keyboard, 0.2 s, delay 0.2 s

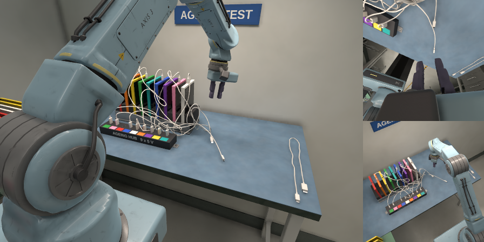R 115 255 716, -13 99 -10, 95 15 29, 22. Camera 1271, 0 45 89, 100 0 0

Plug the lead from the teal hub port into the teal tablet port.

> d12 f30 s17 k6 e8 l4
